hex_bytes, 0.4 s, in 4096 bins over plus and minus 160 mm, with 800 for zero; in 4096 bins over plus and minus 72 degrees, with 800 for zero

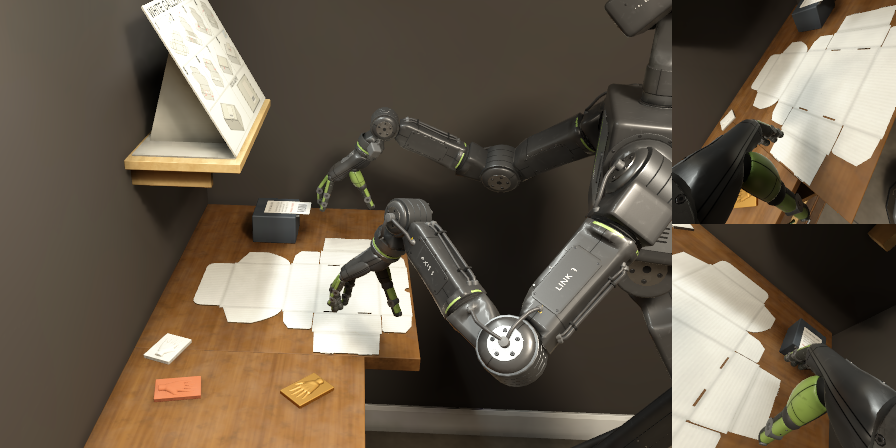R 43 673 1579, 12 99 1, -99 12 12, 96, tips 15 -12 123, 21 106 124, 4 106 125, -13 107 122, -28 104 102. L 80 699 1154, 13 99 -8, 85 -15 -51, 96, tips 15 12 123, 21 -106 124, 4 -106 125, -13 -107 122, -28 -104 102. Base. Camera 1593, 1 42 91, 100 -3 0

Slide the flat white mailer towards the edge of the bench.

8D87D59A68328107FE0008008008008008008008008008008008008008008008007FC802801800800800000800800800800800800800800800800800800800800800800800800
